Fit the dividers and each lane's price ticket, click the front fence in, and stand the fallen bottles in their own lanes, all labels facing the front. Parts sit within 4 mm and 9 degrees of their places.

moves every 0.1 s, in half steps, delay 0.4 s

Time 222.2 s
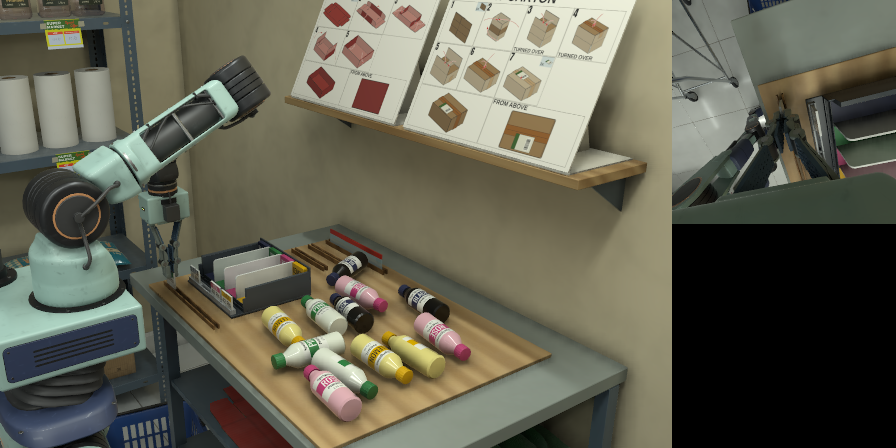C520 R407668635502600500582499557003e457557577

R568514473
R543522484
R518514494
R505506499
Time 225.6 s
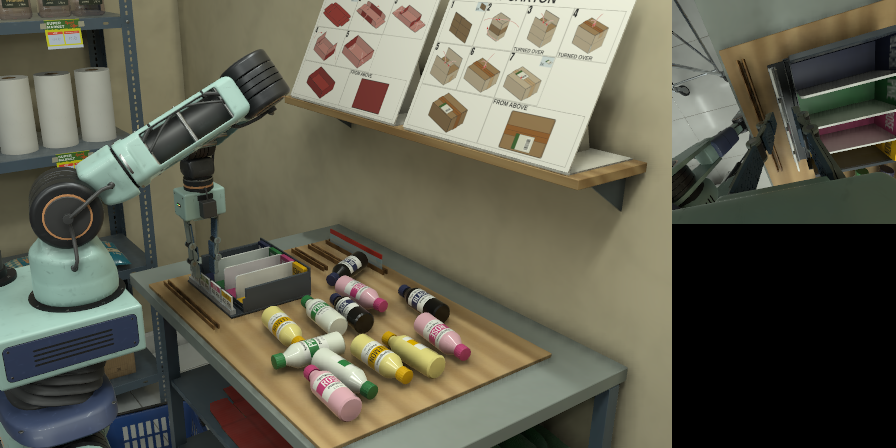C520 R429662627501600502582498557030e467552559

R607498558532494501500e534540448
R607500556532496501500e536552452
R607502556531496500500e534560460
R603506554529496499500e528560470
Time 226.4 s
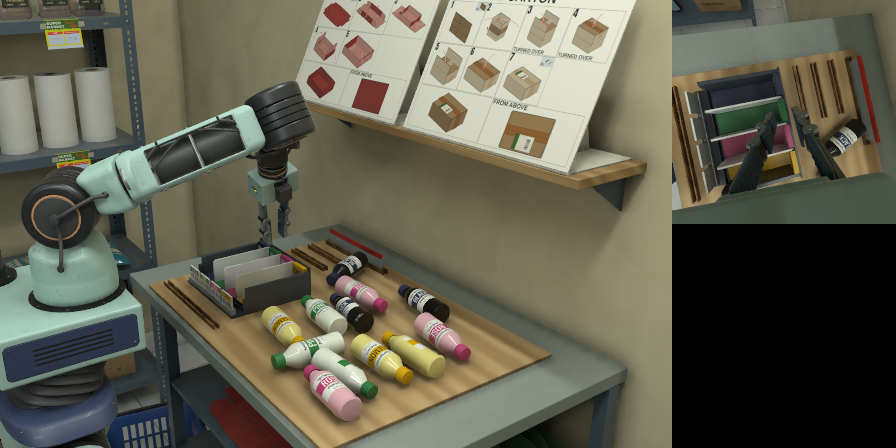C520 R468652648497591541578477558030e479561536

R597532552503500507500
R584524547498500508500
R576516541495502509500
R563510536494502510500
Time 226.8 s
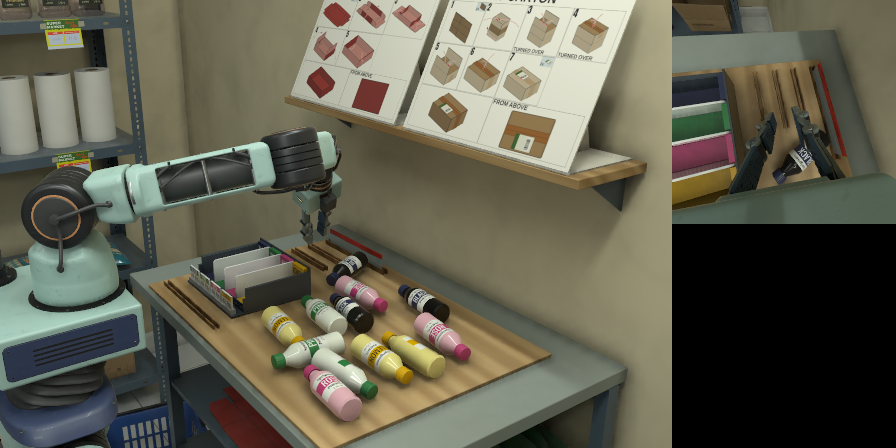C520 R490657659494585553577471556030e484577535

R548506529495500509500
R528504519497500505500
hold
hold
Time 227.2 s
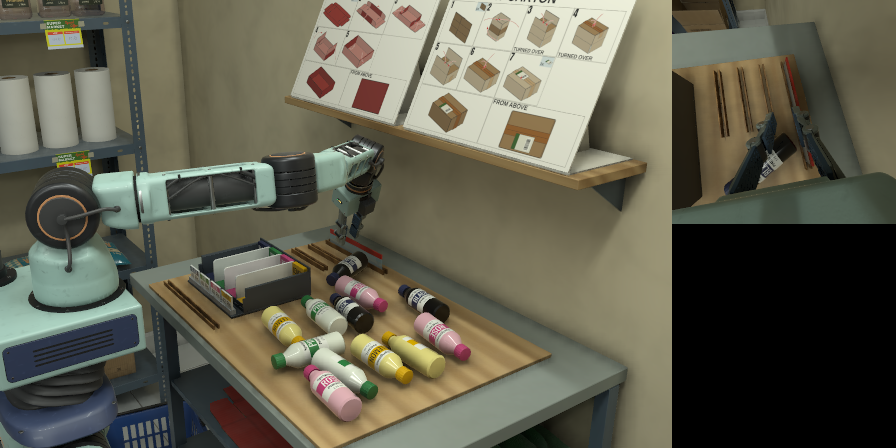C520 R509662669488585550579478557030e481591551

hold
R500516500498502499500
R500530500499502502500
R499536502
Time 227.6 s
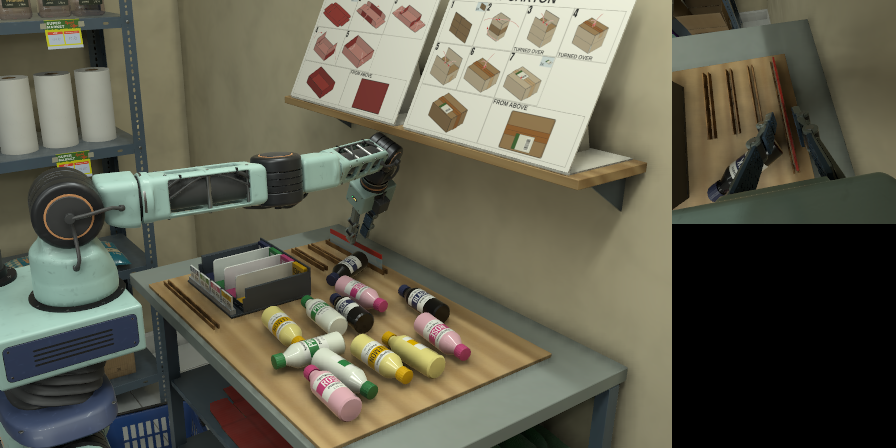C520 R514662672484586549580482557030e474595566

R500534500
R500522500
hold
hold
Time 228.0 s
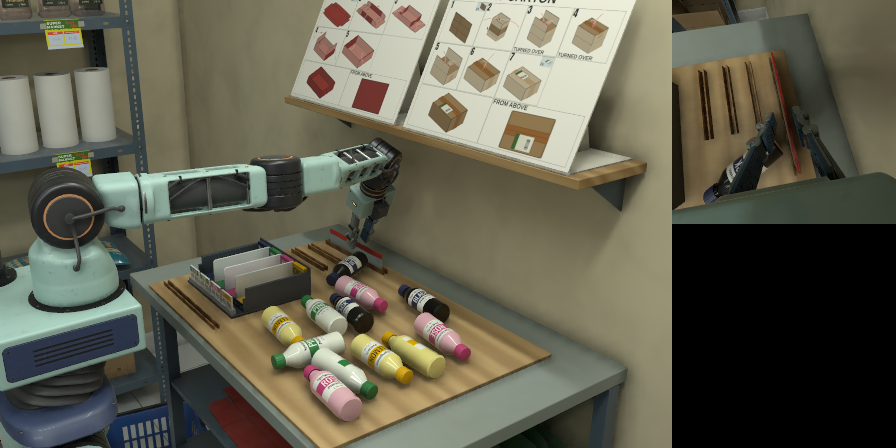C520 R514666672484586548581483557030e474596566

hold
hold
R500500500498500499470
hold
hold
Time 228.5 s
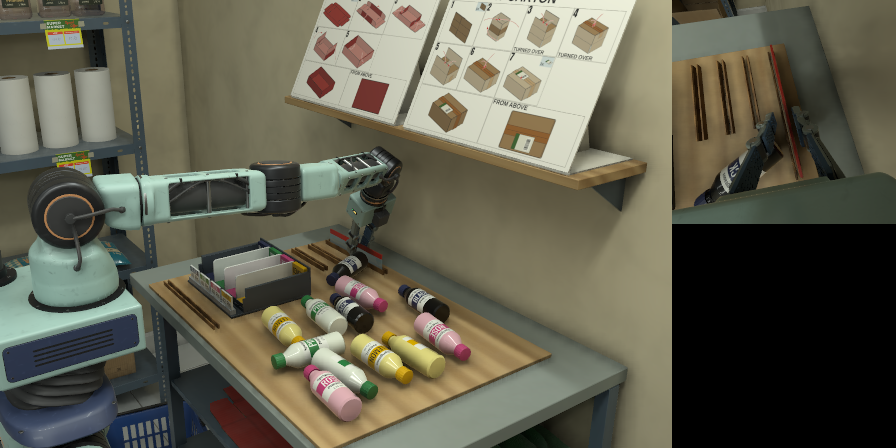C520 R514670672484586548581483557030e473599567

hold
hold
hold
R500496500
R497480498505500496500
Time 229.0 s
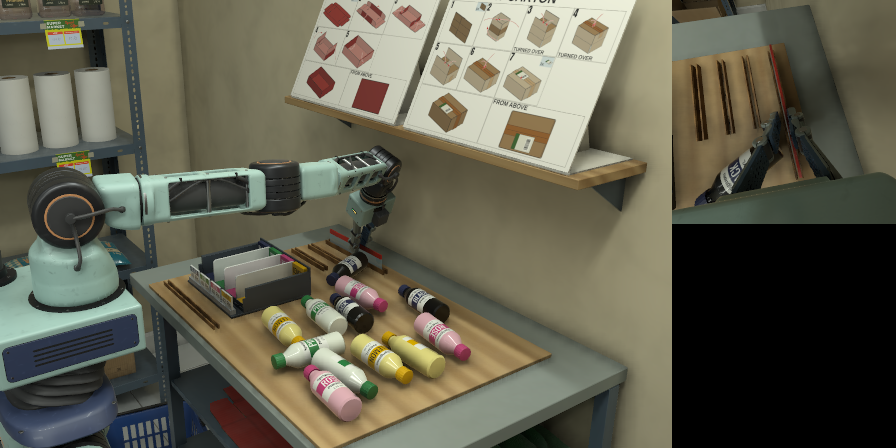C520 R514670672485586548580483557009e473599568

R491462495509500489500e538476434
R485450486512500484500
R475450480515500479500
R468454476515500479500
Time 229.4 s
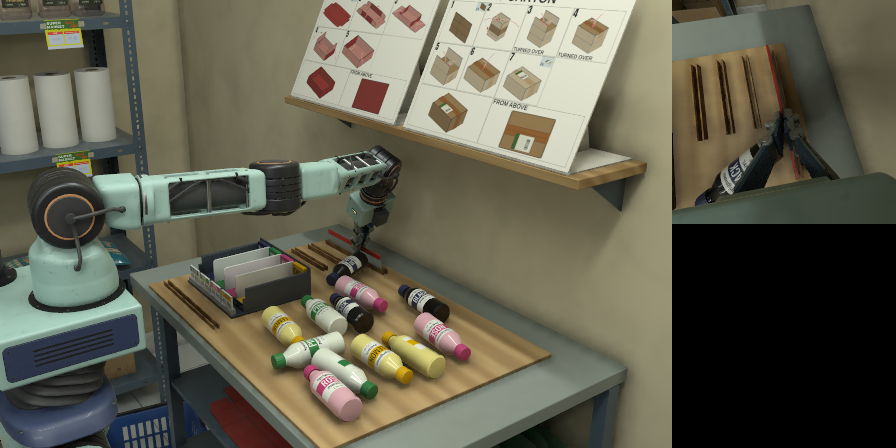C520 R514670672485587548581483557003e473599568

R460436473511498486500
R455412470e504432444
R443406463499498502500e498432450
R429414452496498507500e495434447
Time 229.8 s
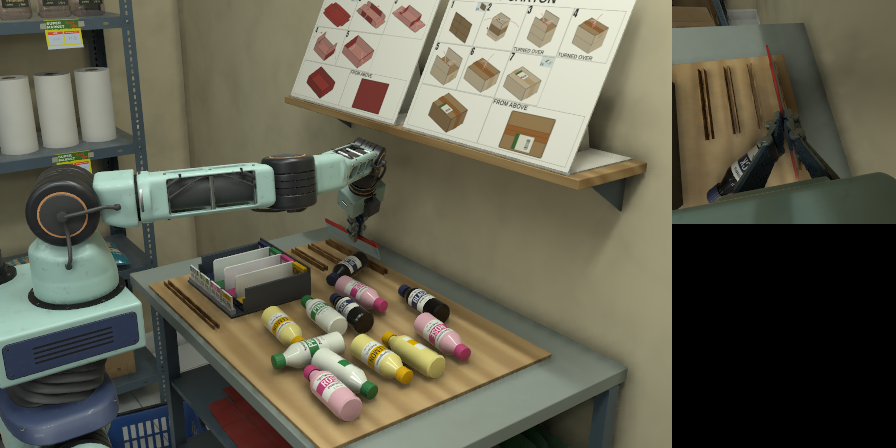C520 R511661669496583555578468554003e481590549

R416440442493498512500e493444446
R405468433490498517500e492456448
R400486430488498520500e492468451
R400494430486498519500e492474455
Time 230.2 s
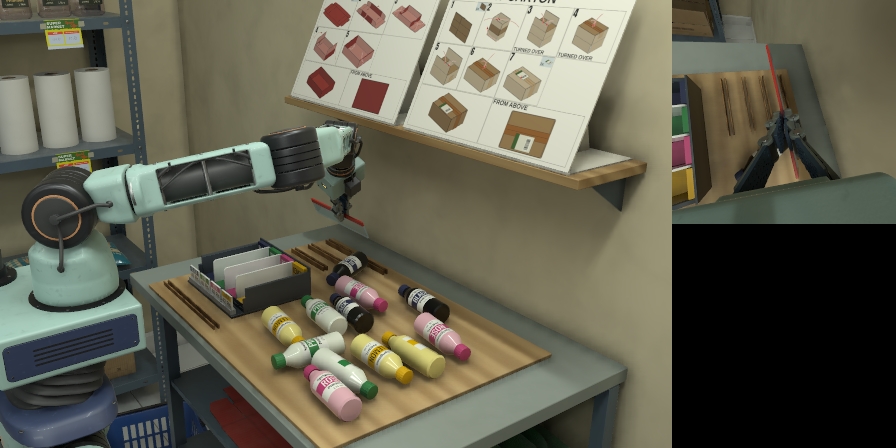C520 R501644662501580560575460552003e483575535

R397500428486498519500e492478460
R397500428486498519500e492482460
R397506428486498522500
R398514429488498520500
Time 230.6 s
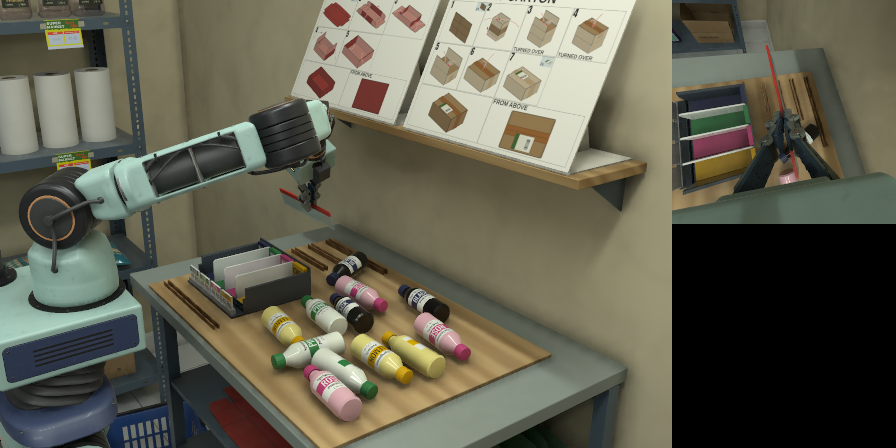C520 R482635648493583555579471554003e481564523

R404534434487498518500
R414556441489498514500e502510482
R440560456494498510500
R460552473
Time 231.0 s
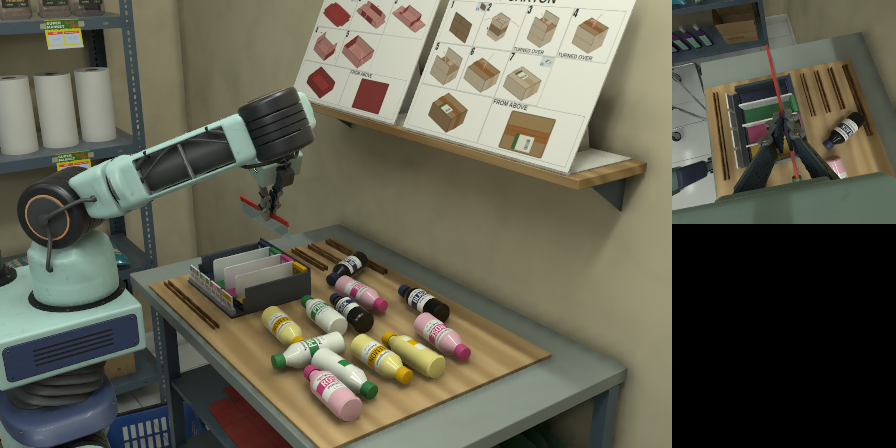C520 R461635632482586547582487556003e479559513

R480532488498498503500
R493512496
hold
hold
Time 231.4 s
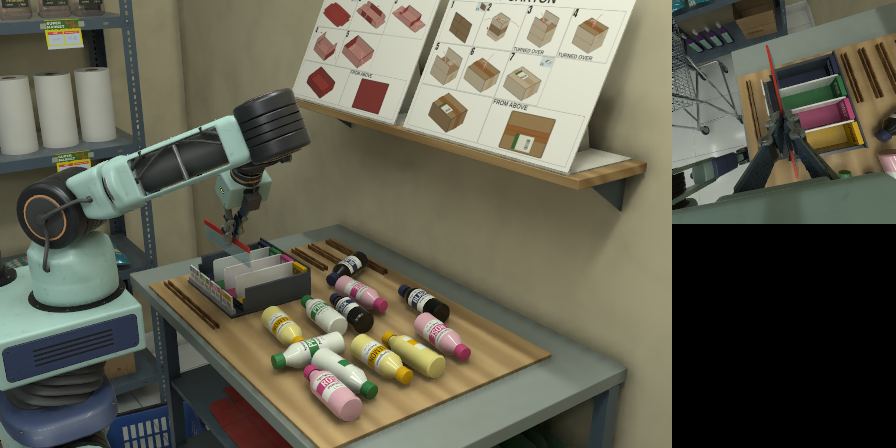C520 R443646620473587541583499556003e478559508

R499516502
R499534502498502499500
R502546501
R502550501e511524513
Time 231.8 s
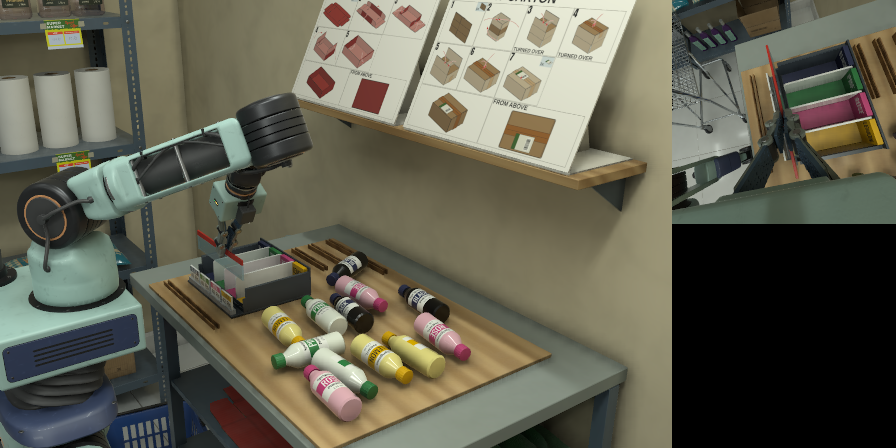C520 R440650618472587540582500557003e479560508

R503544502e511524509
R503534502
R503528499
R501526498
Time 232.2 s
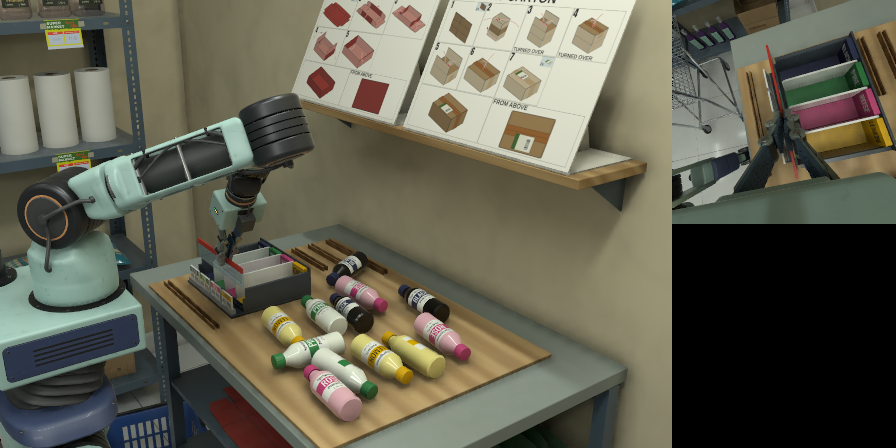C520 R440655618472587540582501557003e480561511

R501520498
R501516498500500500500
R501514498
R501514498
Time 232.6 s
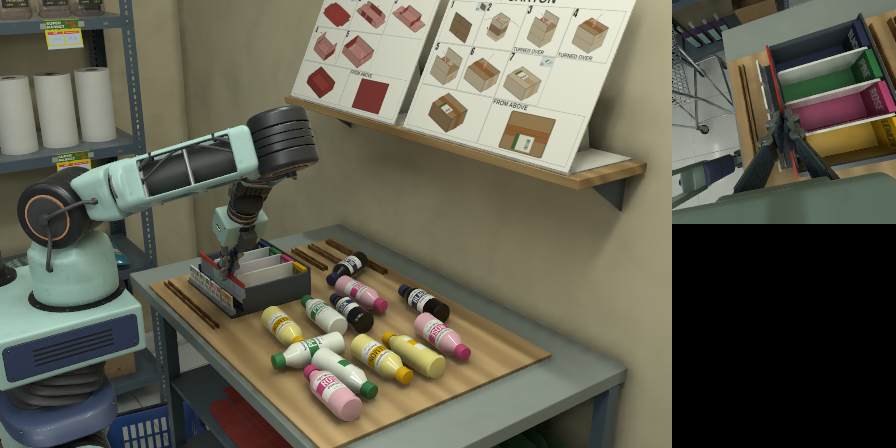C520 R440665618472587540582500557003e481566514

R501512498
hold
hold
R501504498
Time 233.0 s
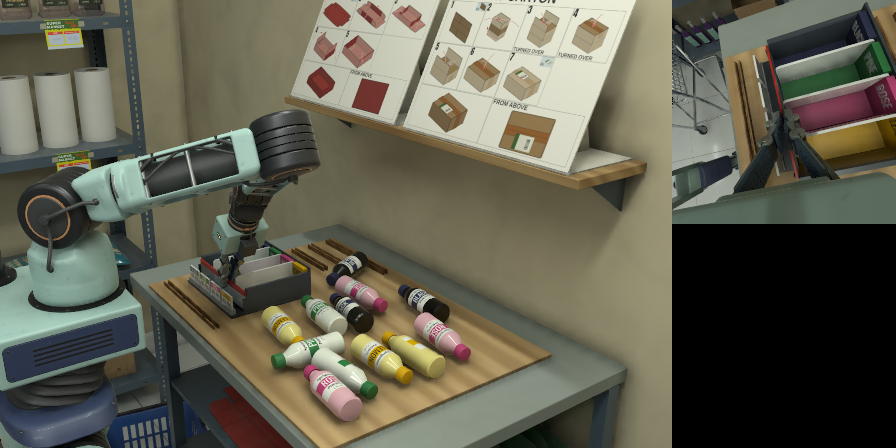C520 R440668618472587541582500557003e482567514

R501498498
hold
R501496498
hold
hold
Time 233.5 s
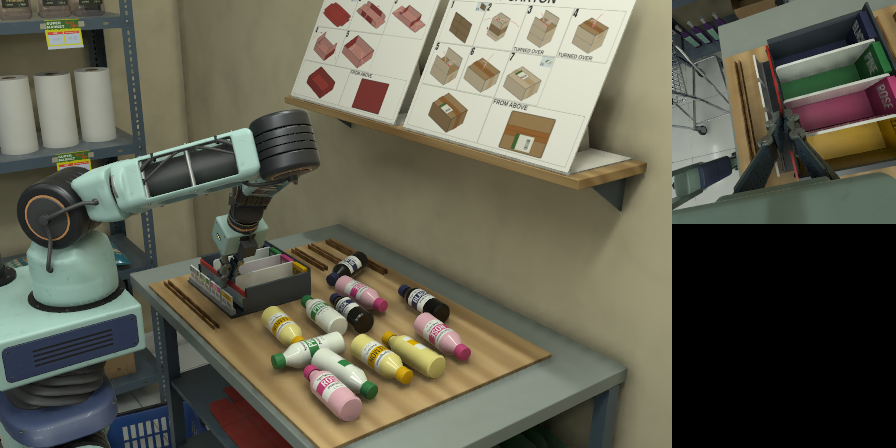C520 R440668618472587541582500557003e482567515

R500500500500500500500
hold
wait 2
R500500500500500500510
hold
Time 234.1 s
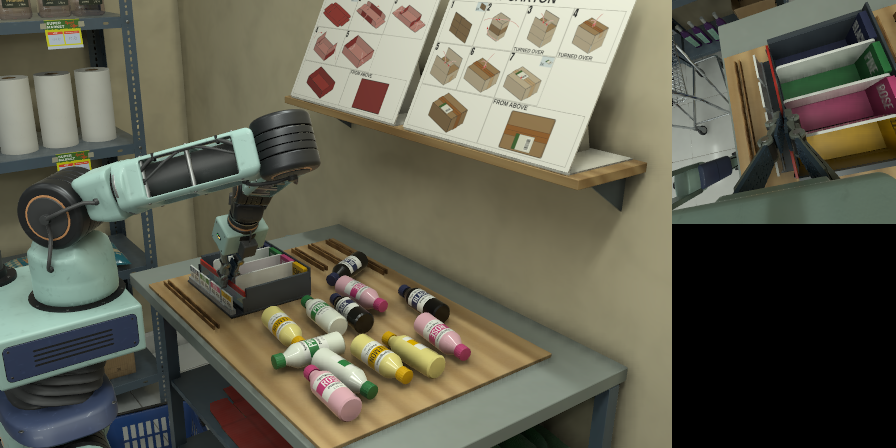C520 R440668618472587541582500557003e482567515

hold
hold
R500492500
R501470498498500499500
R508450495493502493500
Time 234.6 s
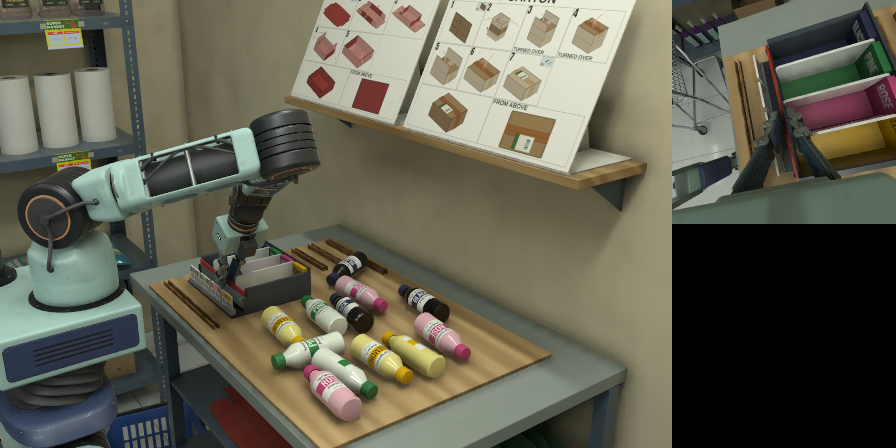C520 R440668618472587541582500557016e482567515

R520438494480506483500
R541442490465510469500e456398560
R576466483449512457500e450406598
R603488476439514451500e448432628
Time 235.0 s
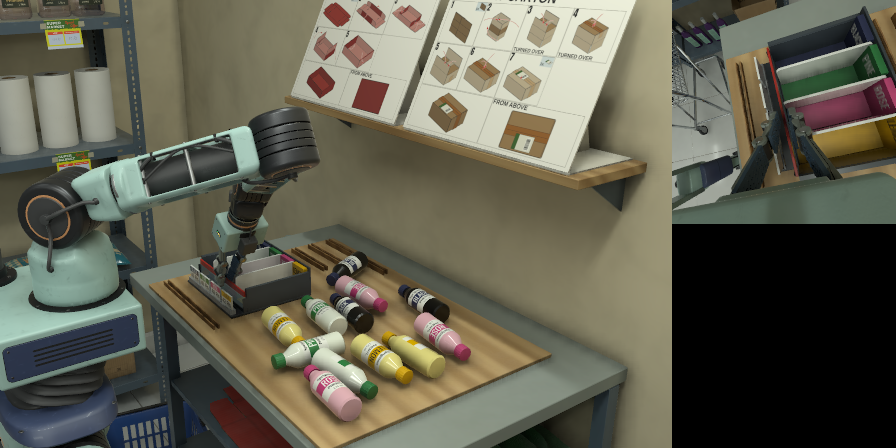C520 R440665618472587540582500557016e481565514

R614500474435514446500e450466643
R610512473435512446500e459506648
R596526477439510451500e469542647
R578538480444510457500e474564634
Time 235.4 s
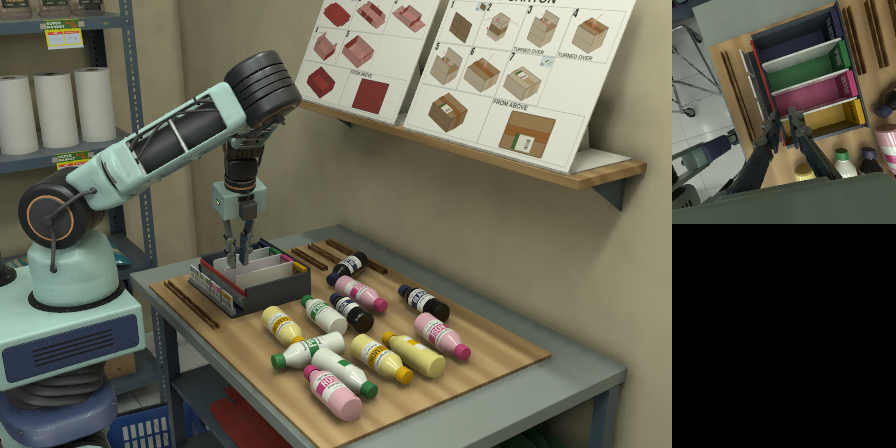C520 R451654615495598518586495552016e473546526

R549538488460506469500
R526530492475502480500
R512516496487500490500
hold
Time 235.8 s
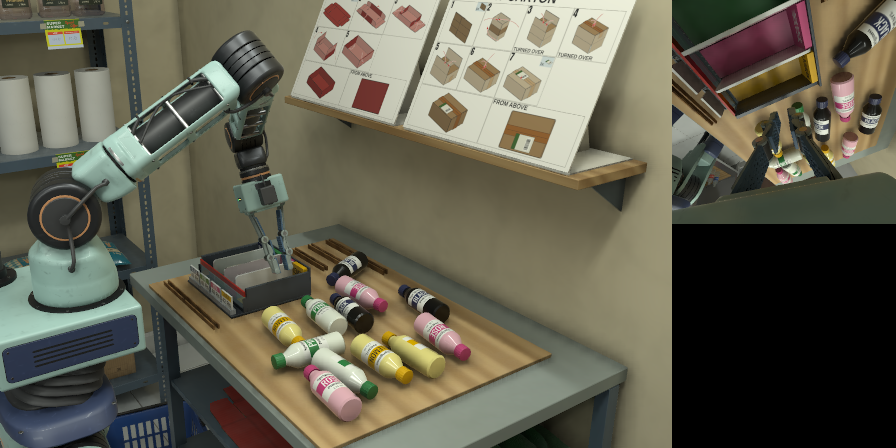C520 R474656610531591471587486548016e464546556

hold
hold
hold
R500500500500500500526
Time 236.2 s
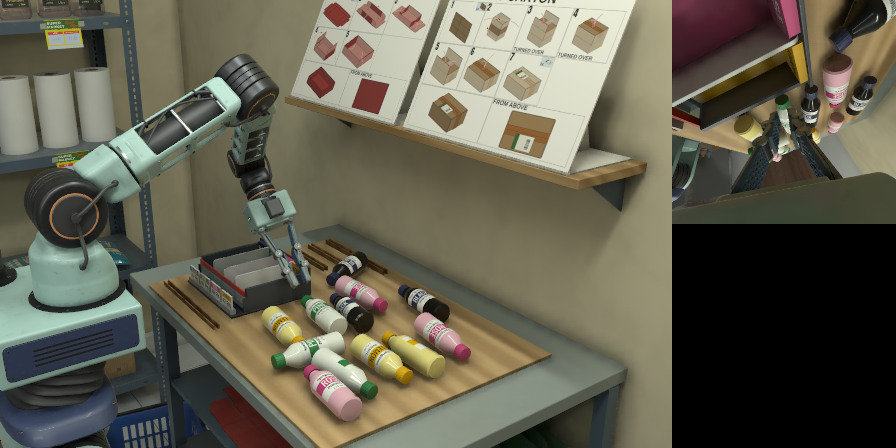C520 R481661608543577452586483549016e461556571

hold
hold
hold
hold
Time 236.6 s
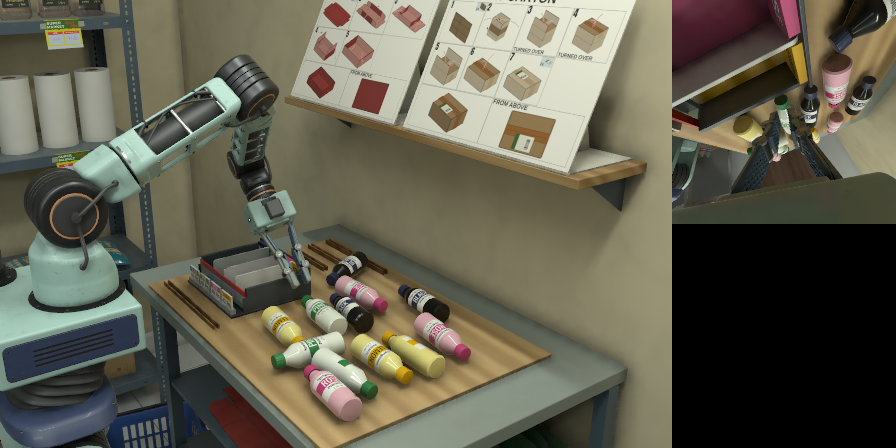C520 R481662608543576452585482549016e461556571

hold
R501508498
R508528495
R512544491500498500500
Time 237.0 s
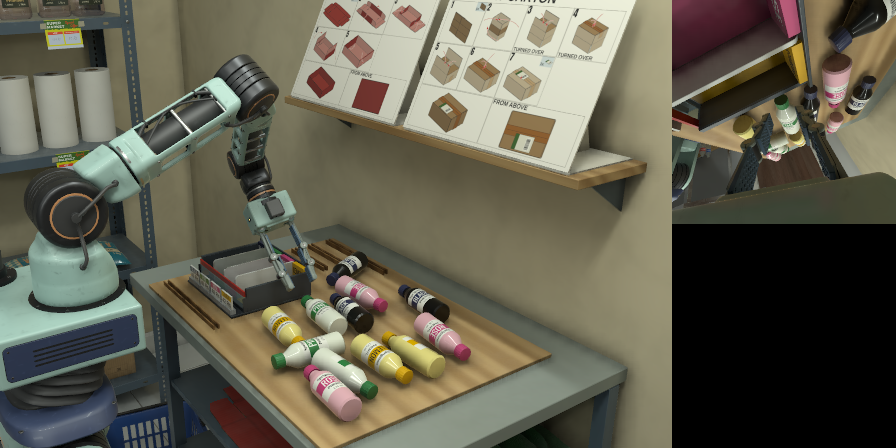C520 R481661608543576452585482549042e461556571

R515548491
R512540491e513528501
R508522495
hold
hold
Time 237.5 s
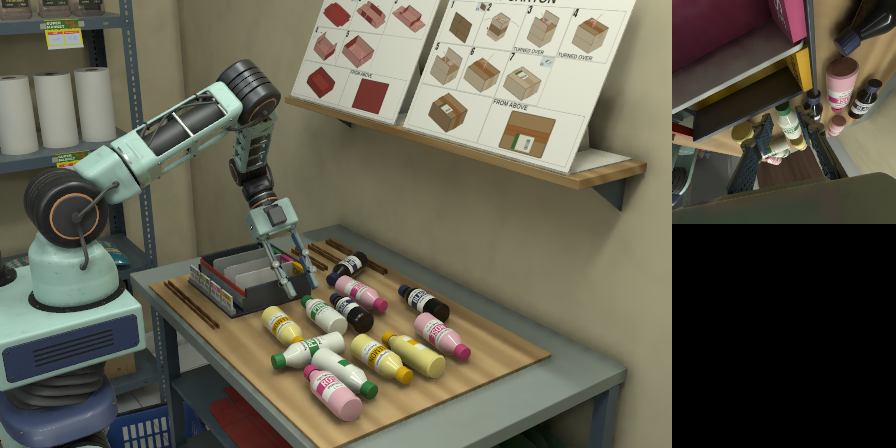C520 R482665608543576452585482549042e462559572

hold
R500498500500500500460
R500500500500500500460
R500500500500500500460
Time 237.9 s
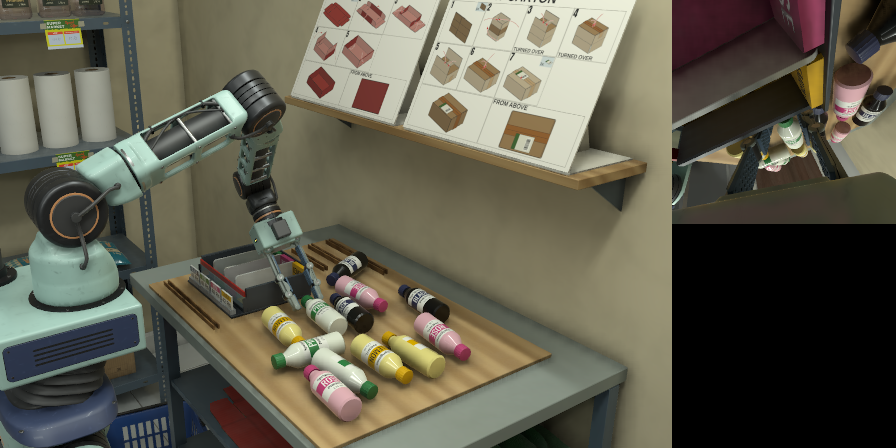C520 R484672606544576452585482550042e464563572

hold
hold
hold
R501494503505502499500
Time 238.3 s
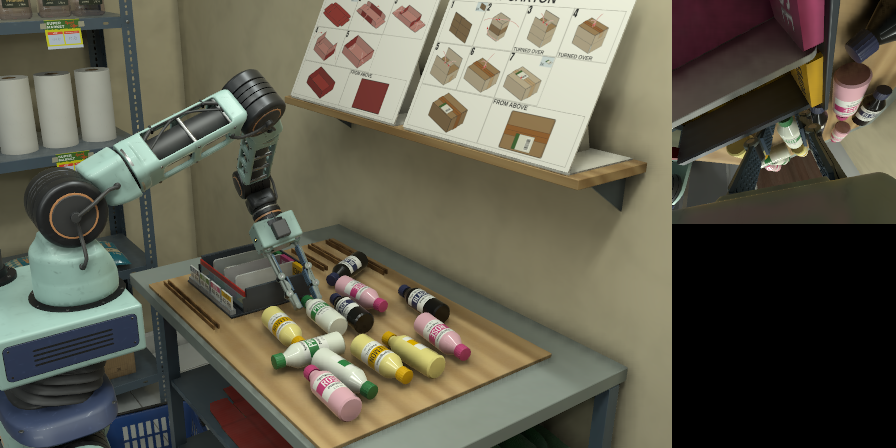C520 R484672606544576452585482550030e464562572

R505480508517510499500
R511462513535518500500
R517440518555528498500
R517424518569538498500e507406380
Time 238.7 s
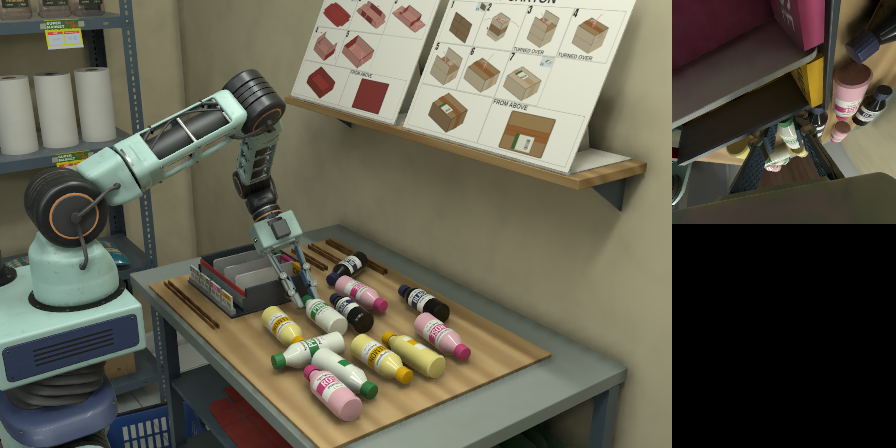C520 R484672606544576452585482550026e464562572

R516420508574540498500e493406365
R518414494577542497500e472402354
R516402477572538497500e445402356
R507392476566536496500e418404373
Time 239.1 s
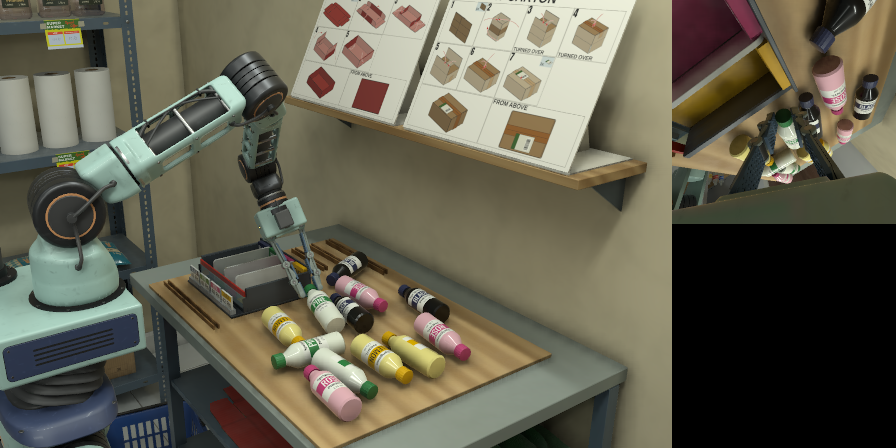C520 R486665609539587469590471532026e466551560

R486392492563534496500
R462410519558532498500
R442448549545526499500e448466497
R431476571538522500500e515508509
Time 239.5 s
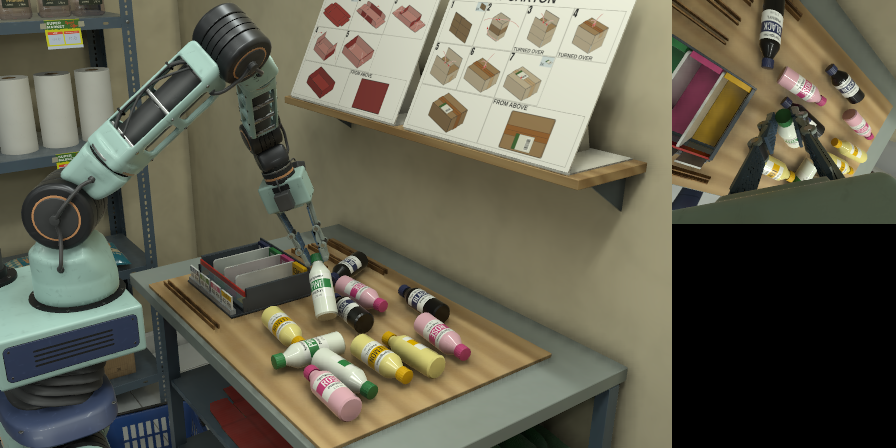C520 R490646608537592511592465484026e460530529

R427486585539520501500e543528533
R421488595539520501500
R420494596533518499500
R426502595526514499500
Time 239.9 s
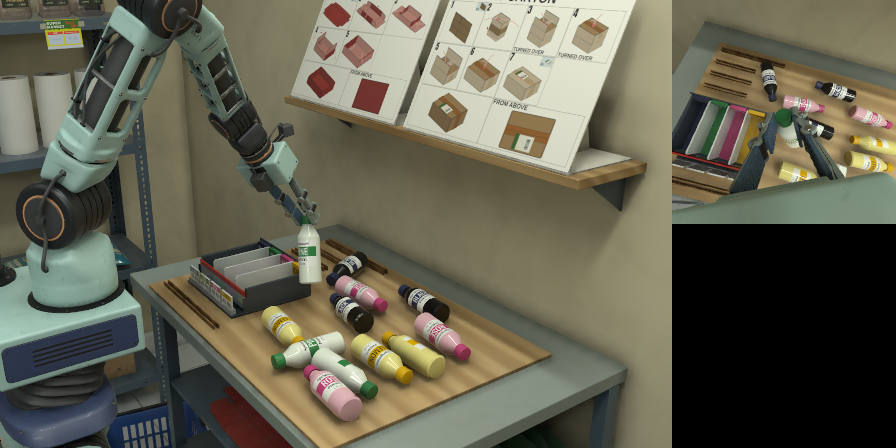C520 R482627611545580540584477451026e441515517

R441504577518508502500
R458504554511504502500
R479502527
R493500507
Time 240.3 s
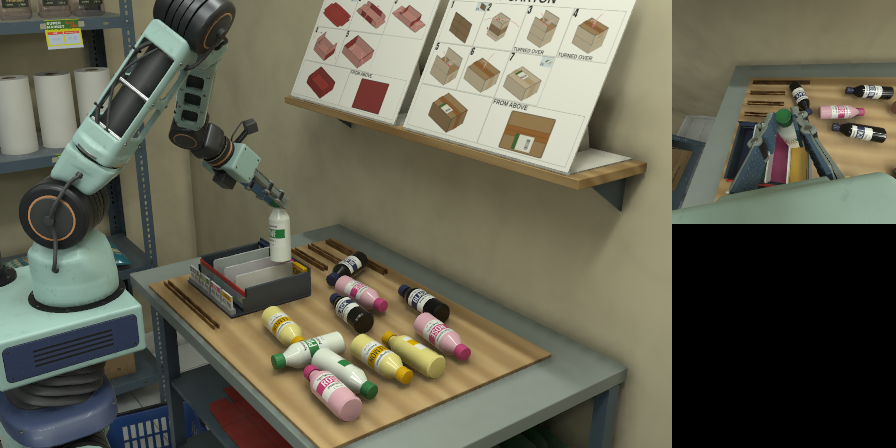C520 R466625631553566553575492435026e451522530

hold
R501498498
R500500500
R502512504499500502500
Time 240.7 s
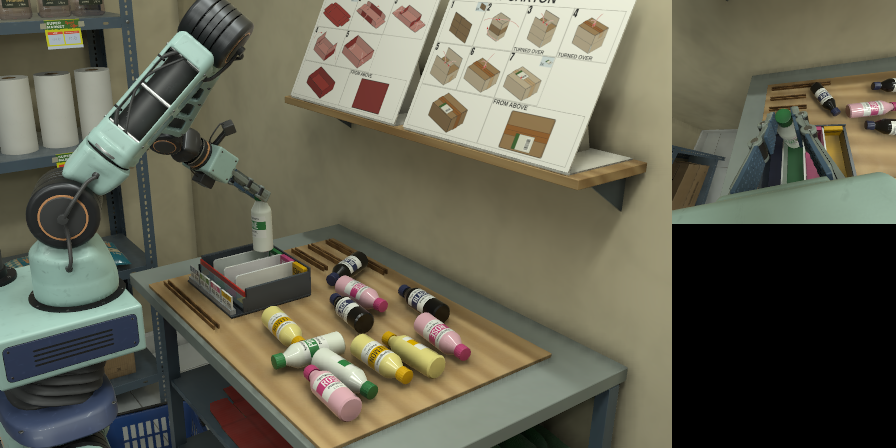C520 R456626644555561557573499431026e454528546

R505528508500500504500
R505542508
R502552504500498500500
R500548500
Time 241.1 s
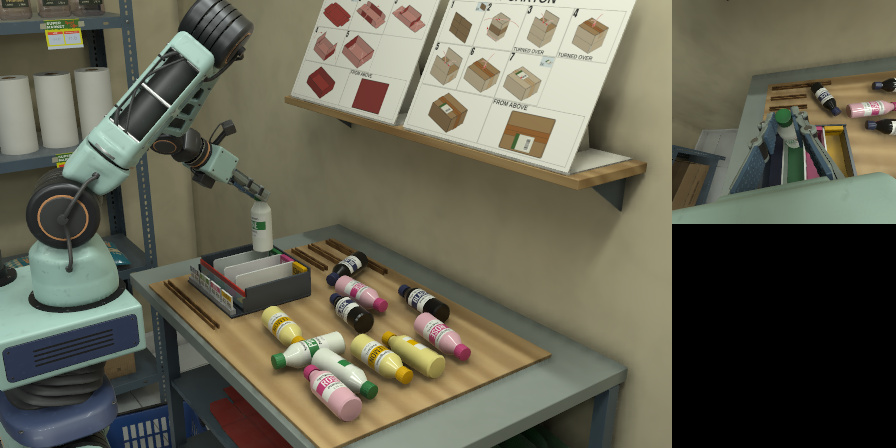C520 R456626644555562557573499431026e454528545

R500540500
R501528498
R500520500
R498512499
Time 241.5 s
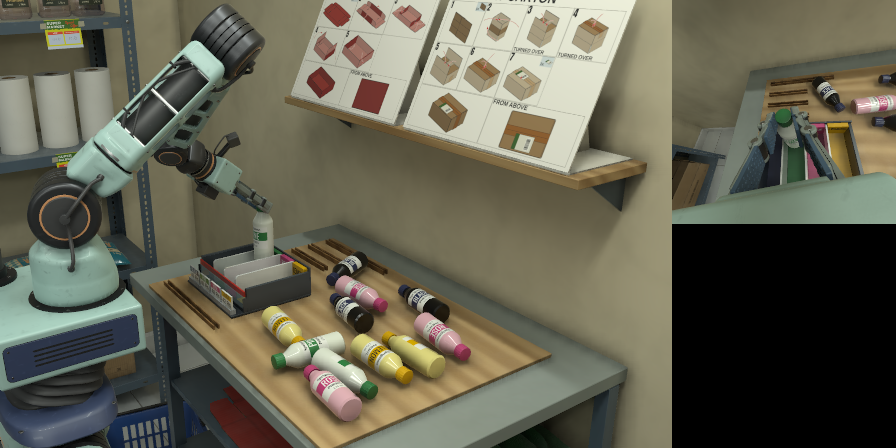C520 R457635646553563557573500432026e459535550

hold
hold
hold
R500500500500500500500
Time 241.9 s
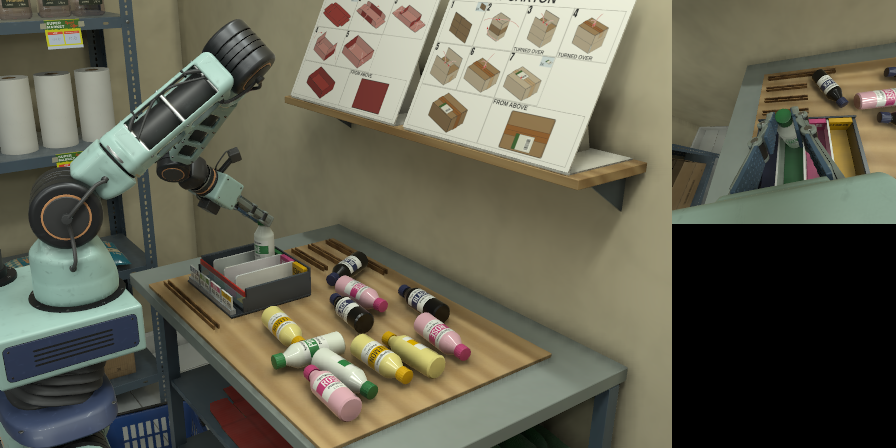C520 R457642646553563557573500432026e462540554

hold
hold
hold
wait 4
R500500500500500500510
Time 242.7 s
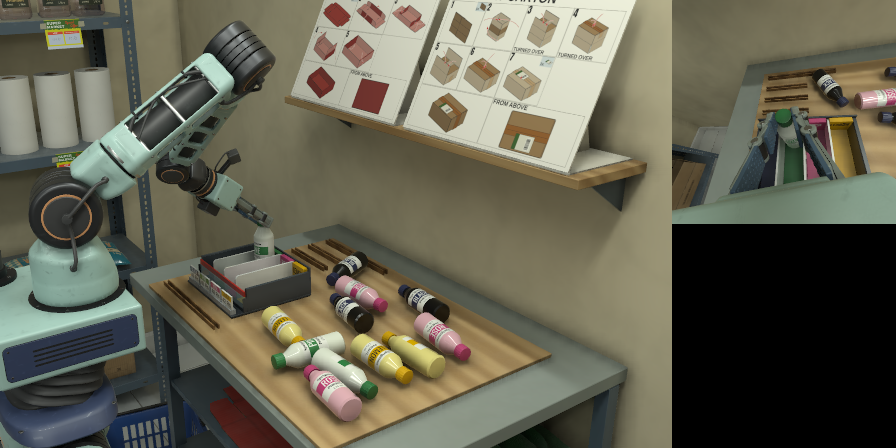C520 R457642646553562557573499432026e462540554

R500500500500500500506
hold
hold
hold
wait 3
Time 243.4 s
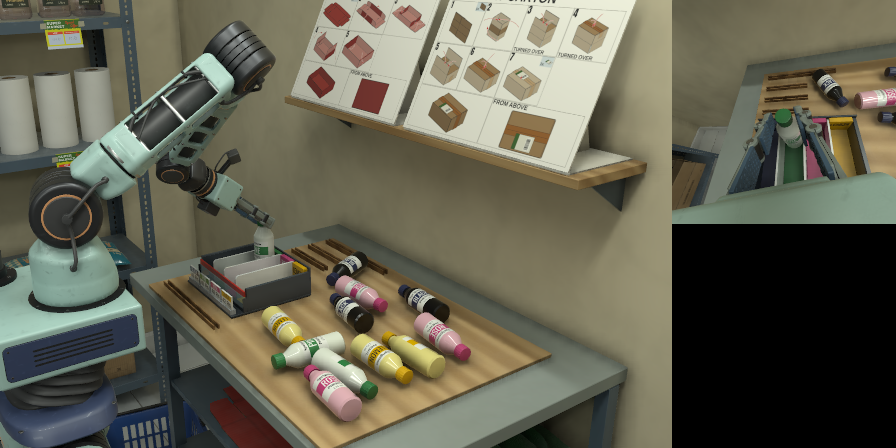C520 R457642646553562557573499432036e462540554

R498496499
R494480494499500502500
R491460488499502502500
R494434480496508507500
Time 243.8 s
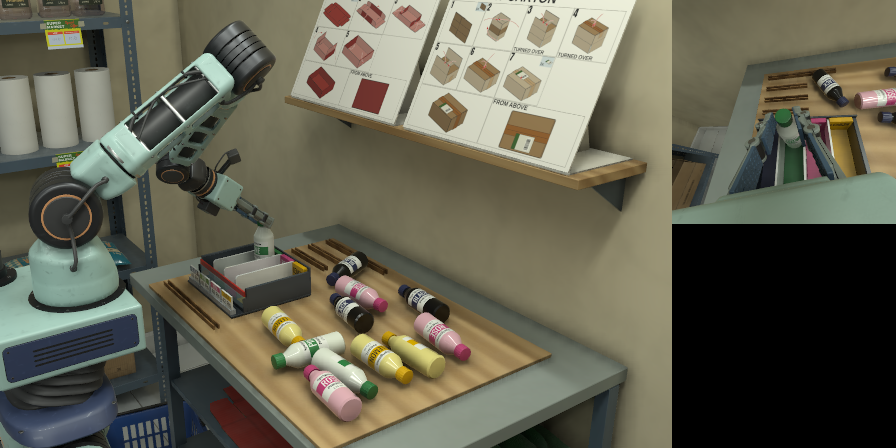C520 R457642646553562557573499432032e462540554

R502416471490516513500
R520416449485526521500
R536432426482534526500e458444411
R547460407482534529500e482470410
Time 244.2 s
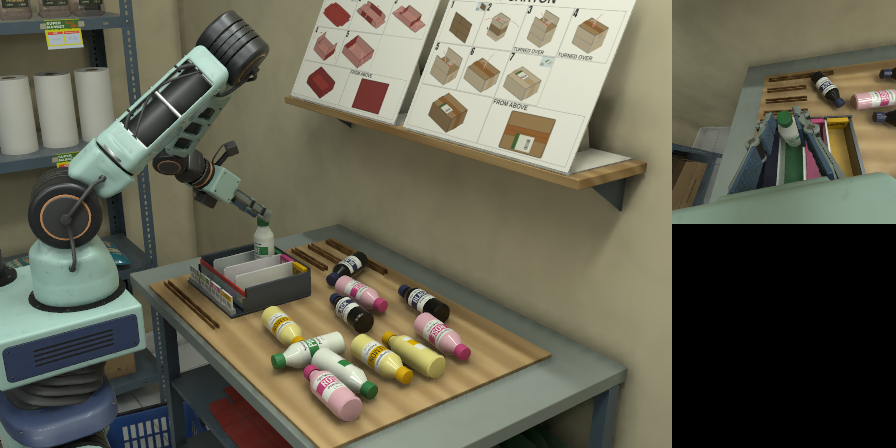C520 R455636644553563556573500431032e459536551

R555484395484534530500e500488408
R559496388486534531500e510502410
R559502388487534529500e517514414
R559502388488532530500e518522417
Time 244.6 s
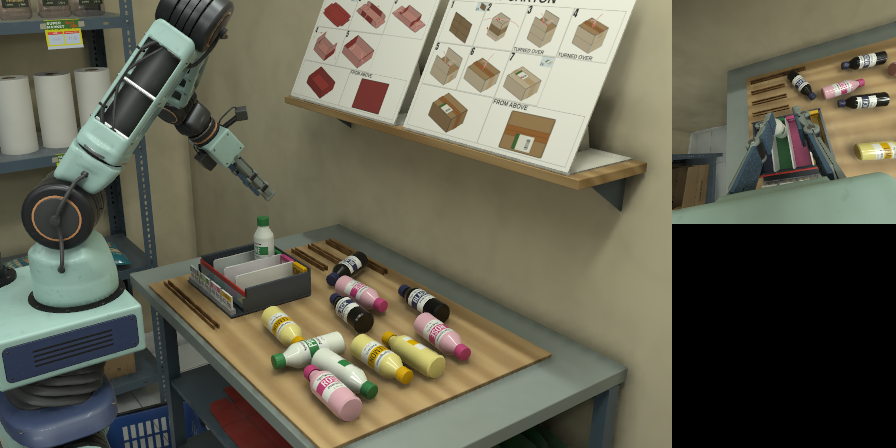C520 R461620631552577537557502418032e449521535

R560504387488532530500e518528417
R560502387491534530500e514530419
R557502387493534531500e512534423
R556502389495532532500e510536426
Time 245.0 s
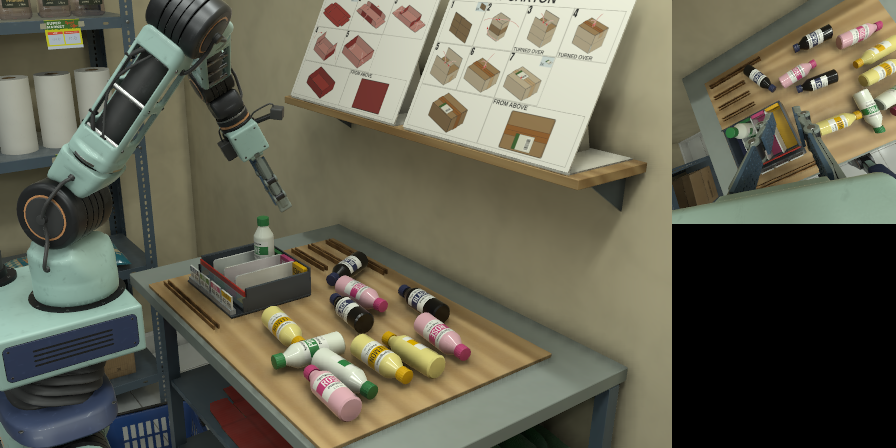C520 R473619607539590518534504406032e450521515

R557502392497530531500e507536434
R558502390497532531500e505538438
R556502389499532532500e506540445
R556506393502532532500e507542450
